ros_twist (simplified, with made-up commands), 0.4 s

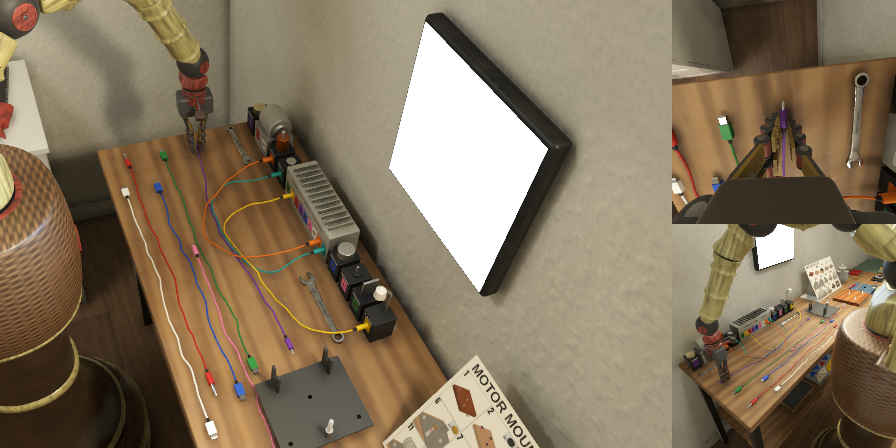R 576 348 26, 0 0 -100, 100 -7 0, 10. Base. Camera 199 -1050 1290, 37 57 -73, 90 -42 12

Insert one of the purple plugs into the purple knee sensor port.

twist: {linear: {x: 0.038, y: 0.013, z: 0.112}, angular: {x: 0.00, y: -0.01, z: -1.03}}
gripper: {position: 0.000}
cmd_vel: {linear: {x: 0.000, y: 0.000}, angular: {z: 0.000}}
